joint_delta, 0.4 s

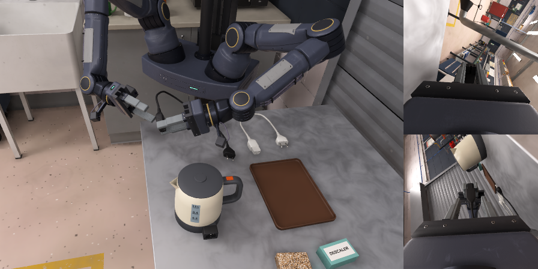R joints -13 61 -9 88 96 70 147, 548 106 129, 14 99 -2, -43 4 -90, 49. L joints 58 53 56 100 29 26 -3, 572 175 121, 54 -79 -30, 43 -5 90, 22. Torso joints 504. Camera 1094 533 648, -69 -32 -66, -46 89 5

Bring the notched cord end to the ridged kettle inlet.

R470531516470539475495495 L500499500500500501501478
